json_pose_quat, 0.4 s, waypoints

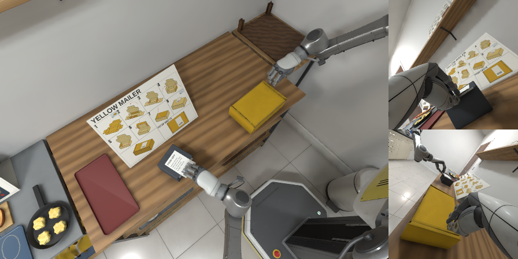R 604 -205 116, 5 25 -97, 18 95 26, 0, tips 18 46 134, 26 57 136, 7 57 134, -12 55 131. L 510 372 89, 72 27 -64, -60 -23 -77, 0, tips 17 -40 134, 25 -56 135, 6 -57 135, -11 -54 131. Base. Camera 311 451 916, 37 -22 -90, -59 -80 -5
{"right": {"position": [0.604, -0.205, 0.116], "rotation": [0.013, 0.095, 0.987, 0.130], "gripper": 0.000, "thumb": [0.018, 0.046, 0.134], "index": [0.026, 0.057, 0.136], "middle": [0.007, 0.057, 0.134], "ring": [-0.012, 0.055, 0.131]}, "left": {"position": [0.510, 0.372, 0.089], "rotation": [0.347, -0.747, 0.514, -0.241], "gripper": 0.000, "thumb": [0.017, -0.040, 0.134], "index": [0.025, -0.056, 0.135], "middle": [0.006, -0.057, 0.135], "ring": [-0.011, -0.054, 0.131]}, "base": [0.000, 0.000, 0.000]}

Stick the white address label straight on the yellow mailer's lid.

{"right": {"rotation": [0.013, 0.095, 0.987, 0.131], "thumb": [0.019, 0.049, 0.133], "index": [0.024, 0.054, 0.134], "ring": [-0.012, 0.056, 0.131]}, "left": {"position": [0.502, 0.369, 0.132], "rotation": [0.346, -0.747, 0.513, -0.241], "thumb": [0.017, -0.052, 0.130], "index": [0.023, -0.048, 0.132], "middle": [0.006, -0.053, 0.134], "ring": [-0.011, -0.052, 0.130]}}
